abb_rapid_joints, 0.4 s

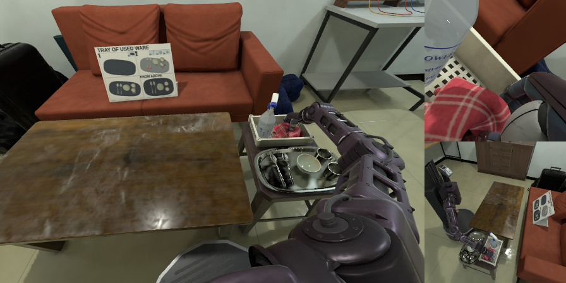R joints 33 68 -34 51 82 -43 -14, 479 -591 34, 0 0 -100, 96 -27 0, 20, tips 15 29 104, 18 64 106, 3 60 106, -11 62 105, -26 66 94. Torso joints 303. Base. Head -24 49. Camera 121 -34 572, 60 -27 -75, -41 -91 0
MoveAbsJ [33.3,67.6,-33.6,50.9,82.4,-43.4,-13.7], vmax, fine, tool0;
g_MoveTo 20.3;
Set_thumb [14.9,29.2,104.0];
Set_index [17.9,64.0,106.3];
Set_middle [2.7,60.2,106.3];
Set_ring [-11.3,62.2,104.6];
Set_little [-25.7,65.8,94.1];
Set_torso [303.2];
Set_base [0.0,0.0,0.0];
Set_head [-24.1,48.7];

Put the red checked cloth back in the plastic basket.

MoveAbsJ [33.3,67.7,-33.6,51.0,82.4,-43.4,-13.6], vmax, fine, tool0;
g_MoveTo 80.6;
Set_thumb [11.8,-19.2,99.1];
Set_index [17.7,80.8,105.4];
Set_middle [3.8,81.2,105.1];
Set_ring [-10.2,81.3,102.0];
Set_little [-23.1,81.5,89.3];
Set_base [0.0,-0.1,0.0];
